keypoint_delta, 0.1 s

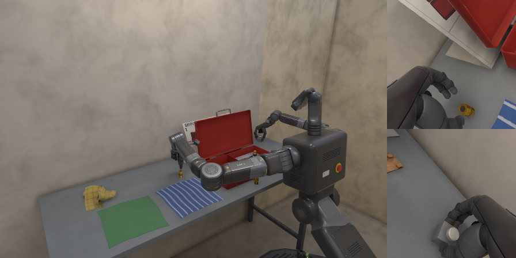R 504 754 1875, 1 100 0, -77 1 64, 29, tips 15 24 124, 24 68 126, 7 68 125, -10 41 59, -21 40 54. L -80 701 1346, 0 100 -1, 7 -1 -100, 38, tips 15 -20 124, 24 -73 125, 6 -73 125, -10 -41 66, -21 -39 60. Base. Camera 782, 0 34 94, 100 1 0

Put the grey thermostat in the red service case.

R500497500488501509511501490t502518495i500491498m500491497r500501498l500501499 L500500500500500495500500504t500500500i500500500m500500500r500500500l501500499 B500500500
